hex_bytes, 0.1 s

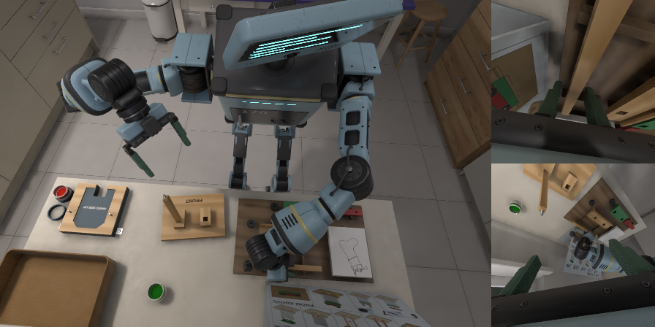R -185 586 366, 42 83 -37, 65 1 76, 110. L 155 935 166, 50 86 -3, 6 0 100, 36. Base. Camera 973, 1 86 51, 100 -1 0

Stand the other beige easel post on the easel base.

8008008008008008000007FD8017FC800800800EDA800800800
